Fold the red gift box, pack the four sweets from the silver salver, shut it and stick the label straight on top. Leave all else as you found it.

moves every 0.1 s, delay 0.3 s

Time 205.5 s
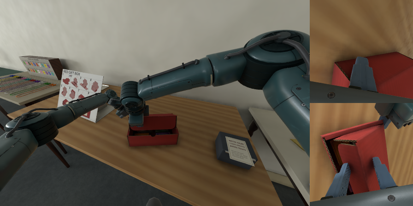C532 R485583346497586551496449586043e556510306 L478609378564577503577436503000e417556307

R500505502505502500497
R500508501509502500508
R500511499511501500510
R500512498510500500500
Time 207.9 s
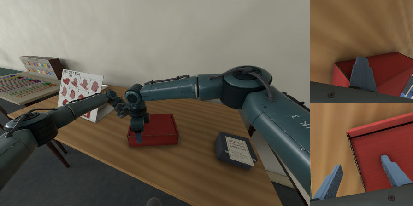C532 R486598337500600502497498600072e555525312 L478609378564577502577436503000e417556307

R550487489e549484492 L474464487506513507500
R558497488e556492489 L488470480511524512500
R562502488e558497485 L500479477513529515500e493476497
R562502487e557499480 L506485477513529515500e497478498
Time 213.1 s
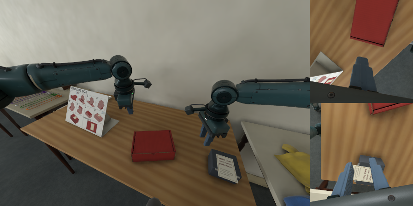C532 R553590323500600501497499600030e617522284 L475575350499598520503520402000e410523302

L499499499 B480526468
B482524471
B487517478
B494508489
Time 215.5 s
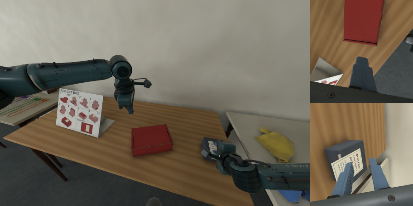C532 R577616328521550584508413549030e630552268 L476574350499598521503521402000e410523302

R505511482512502498500e496526494
R502505492
R500501499501500500500
hold
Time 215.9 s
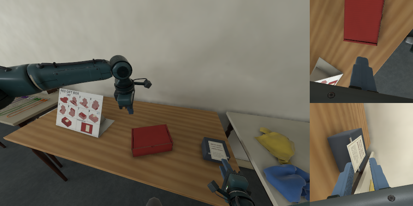C532 R581624316526525593506403524030e628566267 L476574350499598520503520402000e410523302

hold
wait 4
R504507509e500502498
R508515517e500505496
R509517521e500507494
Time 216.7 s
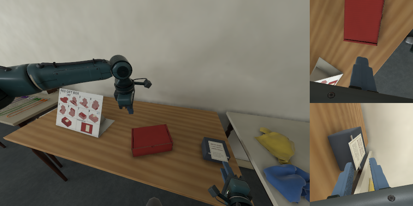C532 R581624316526524594506403523030e628566267 L476574350499598521503521402000e410523302

R509513522e500504497
R508508521e499501501
R505503518
R502501511
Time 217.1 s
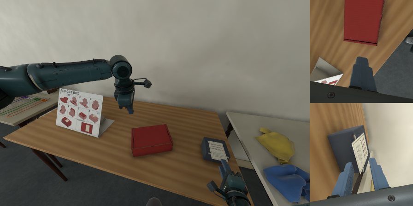C532 R584630323526524594506403523030e627569265 L476574350499598521503521402000e410523302

hold
hold
R500500499500500500470
hold
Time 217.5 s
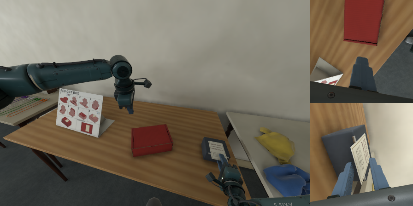C532 R586631330526524594507403523030e627568266 L476574350499598521503521402000e410523302

hold
hold
hold
hold
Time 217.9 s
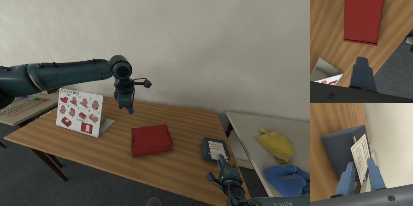C532 R586631329526524594507403523014e627568266 L476574350499598521503521402000e410523302

R500501500
hold
R500500499
R499496496
R498490491
R497482487
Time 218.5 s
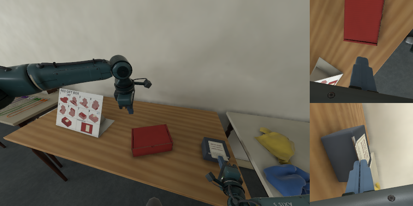C532 R586631330526524594507403523000e627568266 L476574350499598521503521402000e410523302

R496478488
R497478489
R498481491
R498488495
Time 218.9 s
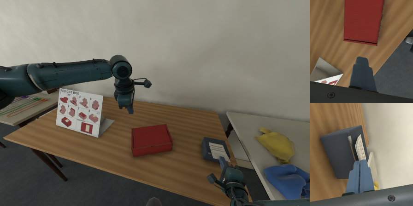C532 R585625326526524594506403524000e630565263 L476574350499598521503521402000e410523302

hold
hold
R500500500
R498499501
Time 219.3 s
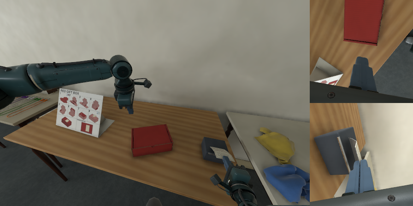C532 R584619322526524594506403524000e631563260 L476574350499598521503521402000e410523302

R488496505500498500500
R476493510500496500500e492505517
R462489516500495500500e486509528
R451487521500493500500e479513534
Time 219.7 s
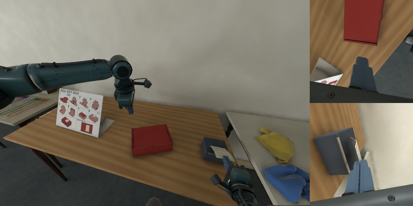C532 R583618323525524594506403523000e631564261 L476574350499598521503521402000e410523302

R446489523501492500500e474515537
R444493523501492500500e470515538
R443497523500492500500e467514536
R443499523500491500500e465513532
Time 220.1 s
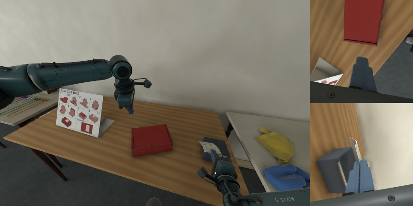C532 R565614330517524596504403524000e622569275 L476574350499598521503521402000e410523302

R444500523500491500500e464510529
R444501523500491500500e463508527
R443501523500491500500e462507524
R444500522500491500500e461504522
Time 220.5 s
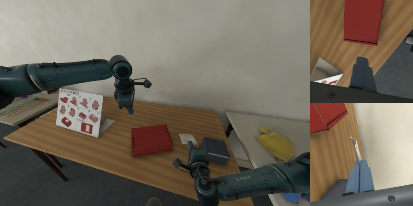C532 R540613341504523597501403523000e606575290 L476574350499598521503521402000e410523302

R445500522500492500500e461503519
R448501521500492500500e463503515
R458501517500493500500e471501511
R470500512500495500500e479500507
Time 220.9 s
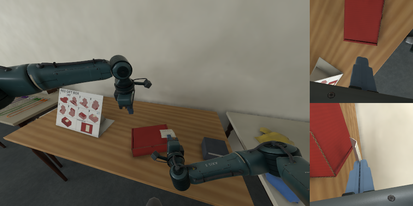C532 R515613351492523597498403523000e589577300 L476574350499598521503521402000e410523302

R485500506e489500503
Re498499501
hold
hold
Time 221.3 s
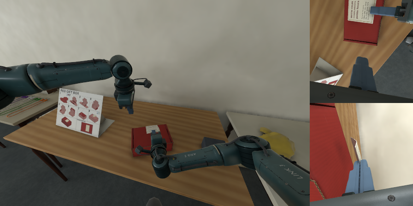C532 R498613358484523596496403522000e579577304 L476574350499598521503521402000e410523302

R500500500
hold
R500504501 L499505502
R500510502 L498513507500499500500
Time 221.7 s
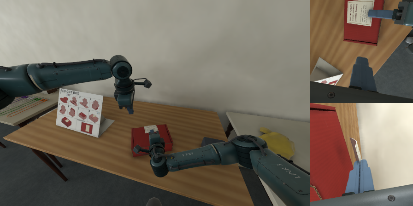C532 R498613358483523596496403523000e579577304 L476574350499598521503521402000e410523302

R499515502 L497525513500497500500
R499516501 L496537519500496500500
R500516500 L494545523500495500500
R501515499 L493549526500495500500e509521508
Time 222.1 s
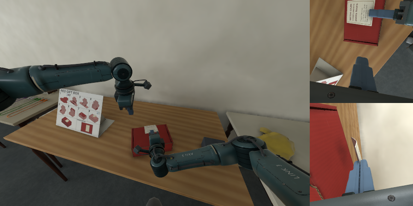C532 R498616358483523596496403523000e578579303 L475578352499598521505521402000e411526303

R501514497 L493550525501495500500
R501513496 L494546524501495500500
R500513496 L495538520500496500500
R500513496 L496528514
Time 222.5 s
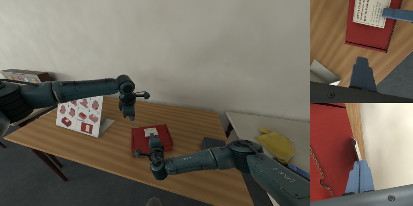C532 R498623358483523596496403522000e577582302 L472599362497598520512520403000e414536307

R501510497 L498516508501499500500
Re499499501 L499506503501499500500
hold
L500500500
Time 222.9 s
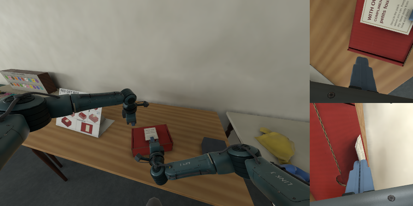C532 R498628356484523596496403523000e576585300 L470614369496598520516520403000e418544309

hold
L505502502
L514506504
L527512508
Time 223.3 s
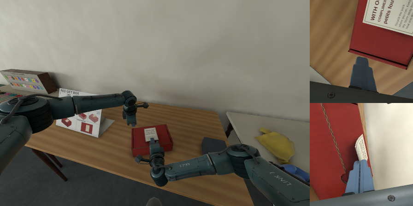C532 R498629356483523596496403523000e576585300 L470614370496598521517521404000e419544309

L538518512
L542520513e549513509
L539520512500500500500
L529518510
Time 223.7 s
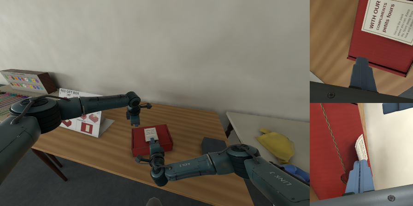C532 R498629356484523596496403523000e576585301 L479618373496598520517521404000e430548312

L516517506
L506516502
L502516500
L500511500
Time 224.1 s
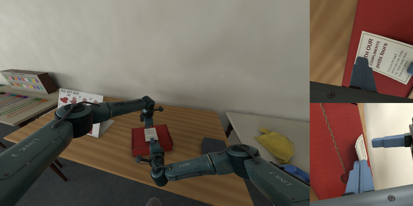C532 R498629356483523596496403523000e576585300 L494627377496598520517520404000e447554313

L499505500
hold
hold
R500500500500500500512
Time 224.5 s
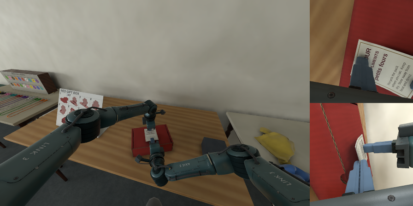C532 R498629357483523596496403522000e576585301 L495632378496598521517521404000e449557313

R500499501
R500498501
hold
R500499501
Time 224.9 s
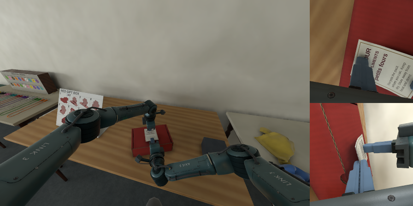C532 R498629357483523596496403522008e576585301 L495632378496598521517521404000e449557313

R501499499 L500504500
R502499490
R506498482498500500500 L500503500
R516496485489500498500 L500498499
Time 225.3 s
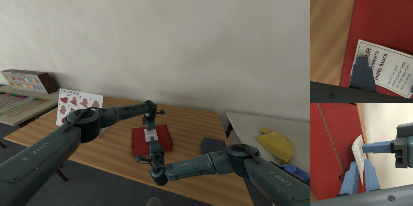C532 R498628357483523596496403522012e576584301 L495632378496598521517521404000e449557313

R528493493479500497540 L500492496
R539490501472498498540e546461502 L501491490
R546488505469497500540e552450498 L502495485
R547486507469497503536 L502502489
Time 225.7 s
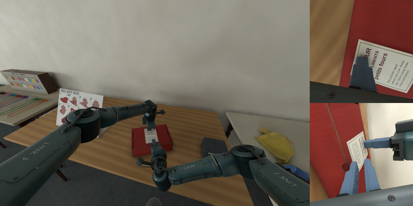C532 R502627351484530594495405529012e581583300 L495631378496598520517521404000e448557313

R546487507471497505500 L502507495
R540488506476497505500 L500508498
R530490504481498504500 L500507500
R518494502488499502500 L499505500
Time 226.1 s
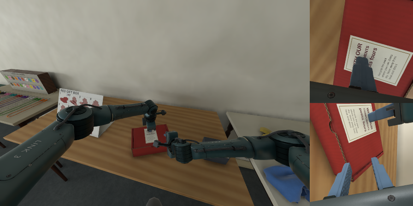C532 R523621352480571568493430571047e607559296 L496630373496598521517521404000e444555313

R507498501495499501500
L500499499
L500493497e497491501
L501490492
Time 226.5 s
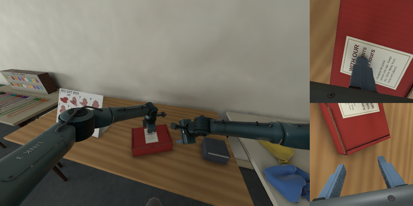C532 R535617354474583549494448585060e613552293 L496632372497598521517521404000e444556313

L503493486
L503501487
L501506493
L500508497
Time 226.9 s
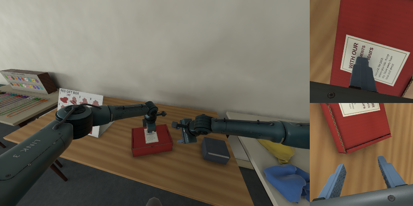C532 R535617354474583548493448585060e613552293 L496629370496598520517521404000e442553313

L500508499
L500505500
hold
L500498499
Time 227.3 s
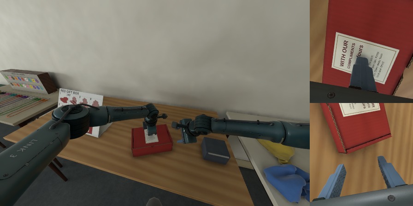C532 R535617354474583548493448585060e613552293 L497631367496598520517521404000e441554313

L501492498
L502490493
L503493486
L502500486
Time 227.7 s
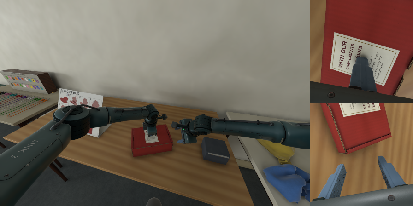C532 R535617354474583548493448585060e613552293 L497631366496598520517521404000e441553313

L501507492
L500509498
L501508500
L500505500
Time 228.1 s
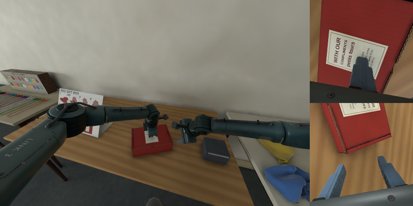C532 R535617354474583548493448585060e613552293 L497629362496598521517521404000e438552313

hold
L500497499
R500500500 L500492497
L501490493
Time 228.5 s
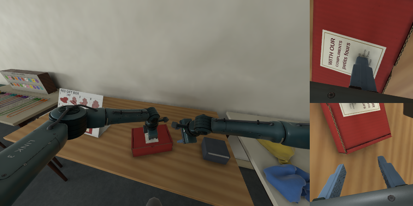C532 R535617354474583548493448585060e613552293 L498632361496598521517521404000e439554313

L503493486e494491500
L503500486
L502506492
L501508498
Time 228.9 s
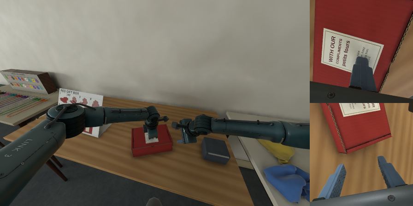C532 R535617354474583548493448585060e613552293 L498629359496598520517521404000e437551313

L500508500
L500505500
hold
L500501500
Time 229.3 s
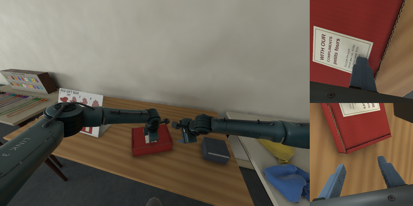C532 R535617354474583548493448585060e613552293 L499631356496598520517521404000e437552313

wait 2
L500502500
L500503500
hold
L500502500
L500497501
L499491504
L498491512
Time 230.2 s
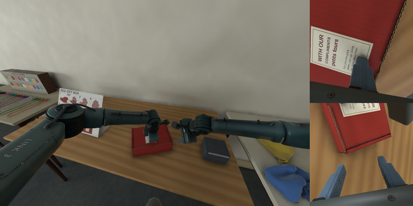C532 R535617354474583548493448585060e613552293 L499632356496598520517521404000e437552313

L497496517
L498503513
L499507506
L500508502
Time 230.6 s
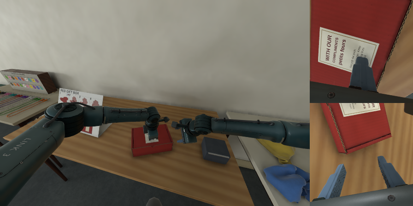C532 R535617354474583548493448585060e613552293 L498629360496598520517521404000e438552313

L500506501
L500504500
hold
hold
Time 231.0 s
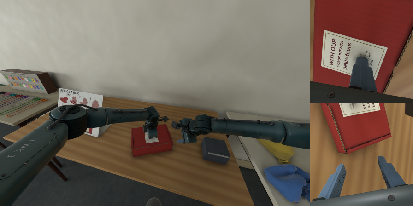C532 R535617354474583548493448585060e613552293 L498632362496598520517521404000e439554313

L499493500
L496483498500500500540e493487501
L484476491500500500540e478480499
L469477483500500500540
L459481479500500500540
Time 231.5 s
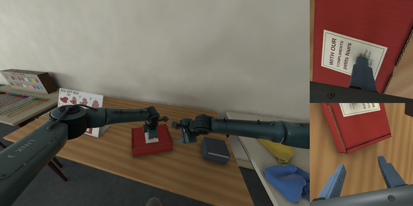C532 R535617354474583548493448585060e613552292 L497629362496598520517521404000e438551313

L456484477500500500540
L455485476500500500535
L454486475e454486478
L455486476
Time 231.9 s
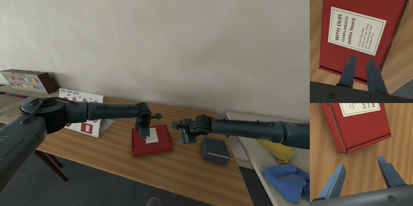C532 R535618354474583548493448585060e613552293 L483621354496598521517521404030e418544309

L459487478
L468491483
L478494488
L489497494
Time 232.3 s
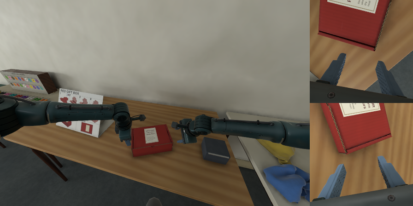C532 R535617354474583548493448585060e613552293 L464614344497598521517521404061e399539298

hold
hold
hold
hold
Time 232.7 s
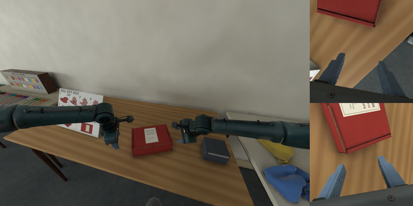C532 R535617354474583548493448585060e613552293 L456612339497598521517521404061e393539294

hold
L499500501
hold
hold
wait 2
